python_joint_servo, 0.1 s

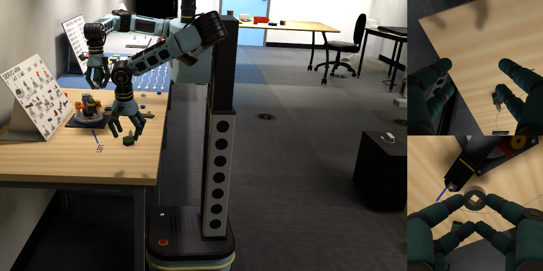R joints 98 9 -94 88 -78 86 22, 416 54 195, -7 5 -100, -55 -84 0, 22, tips 19 -19 131, 19 19 131, -19 6 126, -19 -7 126. L joints 31 121 -55 123 115 -62 162, 280 438 136, -6 -17 -98, 94 -34 0, 54, tips 19 35 131, 19 -35 131, -19 -35 131, -19 35 131. Torso joints 700. Base. Camera 201 1788 674, -12 -92 -37, -99 11 6
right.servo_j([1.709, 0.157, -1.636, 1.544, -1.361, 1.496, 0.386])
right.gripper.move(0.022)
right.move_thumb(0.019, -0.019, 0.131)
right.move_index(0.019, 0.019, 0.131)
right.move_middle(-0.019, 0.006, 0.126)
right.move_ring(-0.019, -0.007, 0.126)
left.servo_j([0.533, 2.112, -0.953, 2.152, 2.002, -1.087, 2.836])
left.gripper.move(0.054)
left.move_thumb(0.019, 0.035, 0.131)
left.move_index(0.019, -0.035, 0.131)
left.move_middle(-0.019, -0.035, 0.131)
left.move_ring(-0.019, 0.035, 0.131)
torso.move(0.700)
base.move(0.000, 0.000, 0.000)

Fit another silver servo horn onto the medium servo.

right.servo_j([1.701, 0.122, -1.641, 1.491, -1.365, 1.494, 0.367])
right.gripper.move(0.008)
right.move_thumb(0.019, -0.008, 0.127)
right.move_index(0.019, 0.002, 0.125)
right.move_middle(-0.019, 0.004, 0.125)
right.move_ring(-0.019, -0.004, 0.125)
left.servo_j([0.533, 2.111, -0.954, 2.151, 2.002, -1.087, 2.835])
left.move_index(0.019, -0.035, 0.132)
left.move_middle(-0.019, -0.035, 0.132)
left.move_ring(-0.019, 0.035, 0.132)
